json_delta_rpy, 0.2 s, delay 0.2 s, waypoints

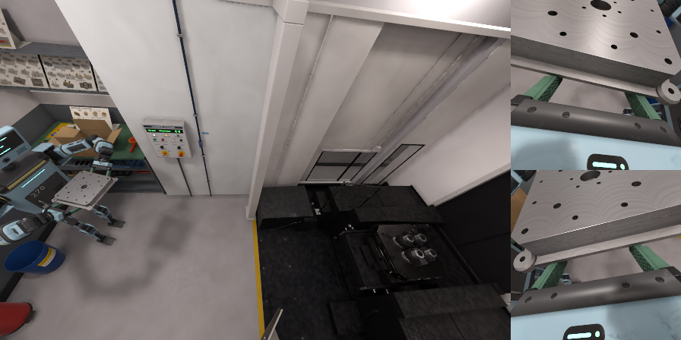R 572 -147 1301, 3 86 -51, 100 -4 -1, 110. L 571 99 1299, 5 -86 -51, -100 -4 -1, 110. Base. Camera 1767 -481 2476, -2 63 -78, 98 17 11

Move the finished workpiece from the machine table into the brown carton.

{"right": {"position": {"x": -4.0, "y": 8.1, "z": 11.9}, "rotation": {"roll": 0.8, "pitch": -1.8, "yaw": 1.4}}, "left": {"position": {"x": -2.7, "y": -6.6, "z": 11.2}, "rotation": {"roll": -0.7, "pitch": -1.5, "yaw": -0.5}}, "base": {"forward": -1.3, "left": 0.0, "turn_left": 0.0}}
